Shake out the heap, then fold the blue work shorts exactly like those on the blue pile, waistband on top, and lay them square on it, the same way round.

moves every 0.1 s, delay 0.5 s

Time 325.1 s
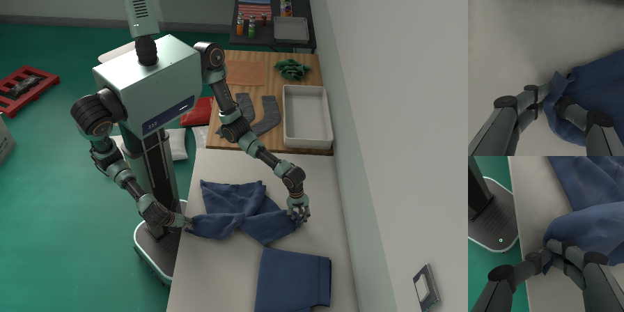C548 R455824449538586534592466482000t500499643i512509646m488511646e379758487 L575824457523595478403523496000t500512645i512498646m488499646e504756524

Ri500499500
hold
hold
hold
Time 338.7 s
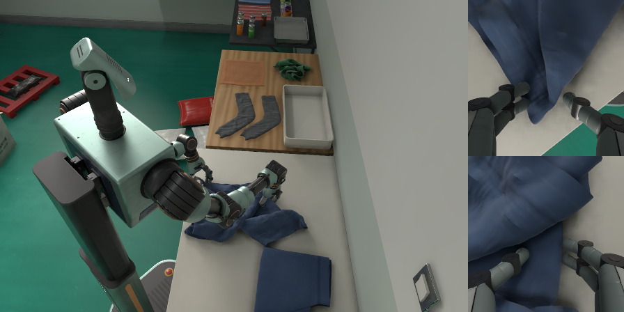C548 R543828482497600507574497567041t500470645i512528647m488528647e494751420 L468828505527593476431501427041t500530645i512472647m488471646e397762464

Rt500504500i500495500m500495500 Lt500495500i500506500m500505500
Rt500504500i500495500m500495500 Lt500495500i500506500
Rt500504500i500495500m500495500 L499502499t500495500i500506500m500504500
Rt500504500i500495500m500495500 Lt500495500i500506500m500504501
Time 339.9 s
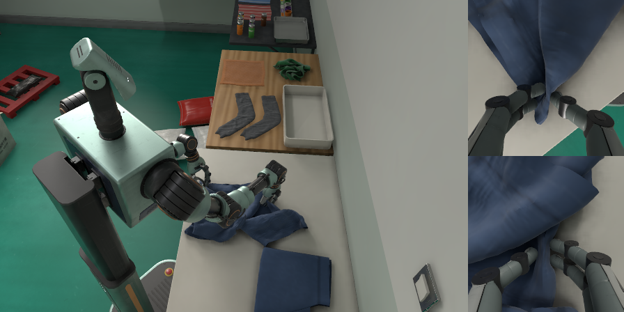C548 R543828483497600507574497567014t500481646i512512647m488511647e494751420 L468828505527593476431501427009t500513646i512491647m488482647e397762464

Rt500511495i500492496m500491495 Lt500477488i500519490m500515494
Rt500523488i500483491m500482490 L499502499t500469479i500527483m500524489
R498501498t500533481i500476485m500475485 L499502499t500469479i500528483
R498501498t500533481
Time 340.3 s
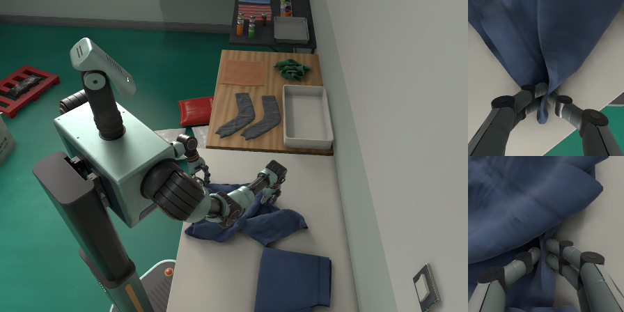C548 R543828483497600507574497567003t500485646i512506647m488505648e494751420 L468828505527593476431501427002t500510647i512495649m488486646e397762464

Rt500532481 L499501499m500516492
R499502499
hold
L499502499
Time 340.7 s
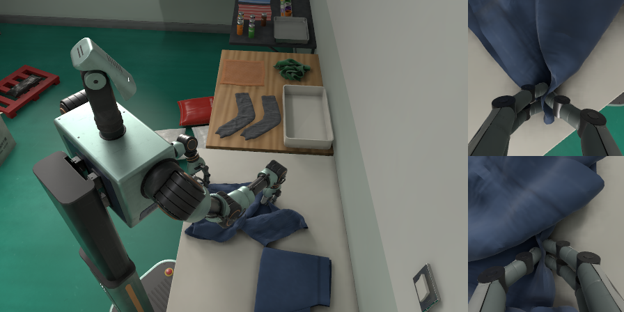C548 R543828483498600507574497567000t500487645i512503647m488503647e494751420 L468828505526593476431501428000t500506645i512495648m488493644e397762464

hold
hold
L499502499
R499501499
hold
R499502499
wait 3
L499503499
hold
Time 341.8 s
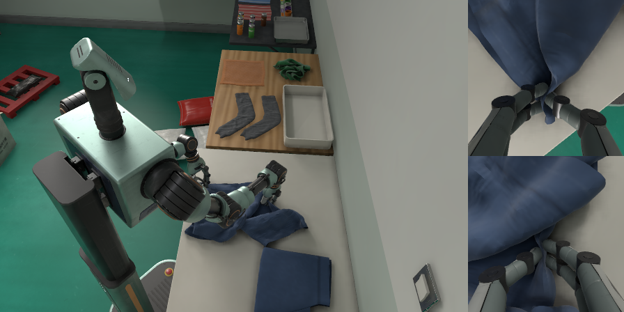C548 R543828483498600507574497567000t500487645i512503647m488503647e493751420 L468828505526593476431501428000t500506645i512495648m488493643e397762464

L499502499
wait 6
R499501499
R500499499 L499500499
R501496499 L500499499
R501494499 L500497499
R501494499 L500496500
R501494499 L500495500
R502494499 L500495500
R503494499 L500496500
R504495499501501500500 L500497500
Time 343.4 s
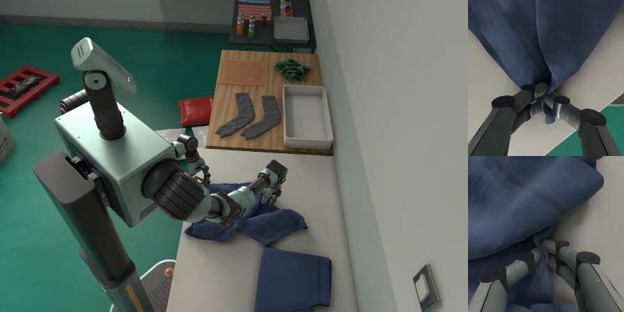C548 R543828483498600507574497567000t500489645i512502646m488502647e494751420 L469828505526593476431500428000t500506645i512495648m488493643e397762464

R505496499501502500500 L500497501
R505497499501503499500
R505497499501503499500
R504498498501503499500 L499498500
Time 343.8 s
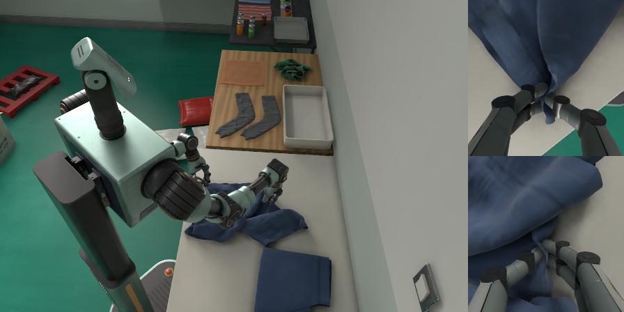C548 R544826482498600507574497567000t500489645i512502646m488502647e494751419 L469826505526593476431500428000t500506645i512495648m488493643e397762464

R505497498501503499500
R505498498501503499500 L500498500
R505498499502503499500
R504498498 L500499500
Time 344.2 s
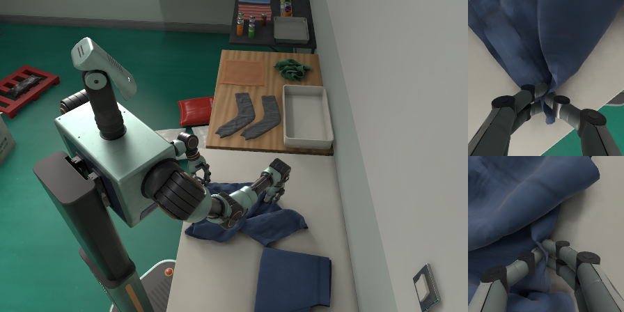C548 R546824482498600509576496565000t500489645i512502646m488502647e495751419 L469826506526593475431500427000t500506645i512495648m488493643e398762464

R504498498501502499500
R505498498501503499500 L499498500
R505498498
R505498498501502499500 L500499500
